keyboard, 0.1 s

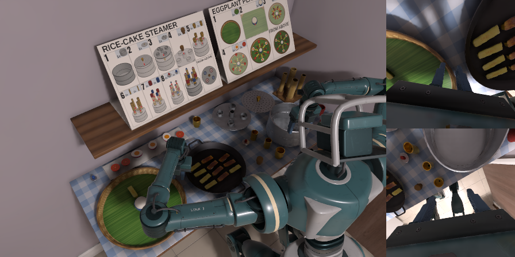R 454 903 829, 1 100 0, 95 0 32, 76. L -59 1037 673, 0 100 0, 99 0 -10, 26. Base. Camera 1090, 0 74 67, 100 0 0

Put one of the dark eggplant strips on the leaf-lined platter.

L> d17 w6 e4
